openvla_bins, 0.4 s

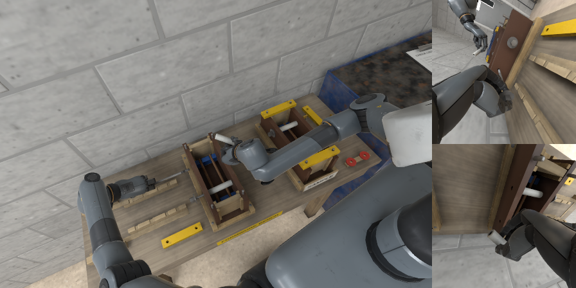R 57 -2 894, -14 -59 80, -34 79 52, 16, tips 18 28 124, 25 60 125, 6 60 124, -14 42 56. L -268 167 937, 14 6 99, -93 36 11, 17, tips 17 -28 123, 25 -61 124, 6 -61 125, -14 -43 56. Base. Camera 931, -10 -57 -82

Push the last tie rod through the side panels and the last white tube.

112 132 124 91 127 199 2 128 128 128 128 128 128 128 128 128 128 128 128 128 128 128 128 128 128 6 128 128 128 128 128 128 128 128 128 128 128 128 128 128 128
